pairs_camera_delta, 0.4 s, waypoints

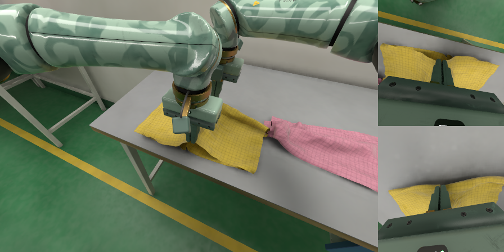R 82 -97 492, -3 67 74, 91 32 -26, 2. L 7 27 382, 1 67 74, -91 -30 29, 2. Base. Head 0 48. Camera 515, 0 -67 -74

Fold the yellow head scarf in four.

R: position x=-9 y=+1 z=+7 grip=-2 | L: position x=-13 y=+3 z=+10 rotation rx=-0.1 ry=-0.3 rz=+0.3 grip=-2 | base forward=+0 left=+0 turn_left=+0.0
